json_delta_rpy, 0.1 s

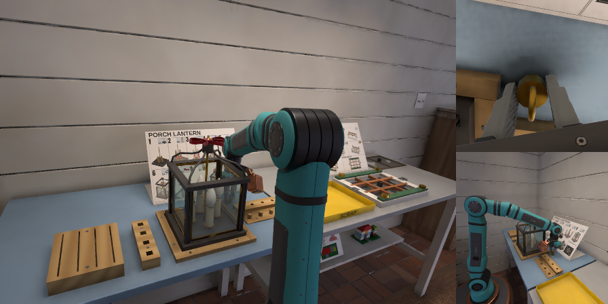R 593 -299 24, 0 0 -100, 13 -99 0, 32. Base. Camera -124 402 555, 69 -65 -31, -66 -74 7

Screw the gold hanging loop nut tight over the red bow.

{"arm": {"position": {"x": -0.1, "y": 0.2, "z": 1.3}, "grip": 0.22}}
